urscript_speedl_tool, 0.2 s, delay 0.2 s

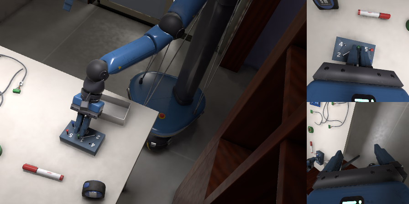R -253 682 1016, -32 87 -39, -17 35 92, 94. L -116 815 486, -20 84 -50, -95 -3 32, 12. Camera 884, 13 78 62, 99 -17 0

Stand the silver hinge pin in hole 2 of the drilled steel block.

speedl(in_tool([0.000, 0.000, 0.000, 0.00, 0.00, 0.00]), a=5) # right
rq_move(0) # right
speedl(in_tool([0.022, -0.019, -0.050, 0.15, -0.14, -1.95]), a=5) # left
rq_move(222) # left
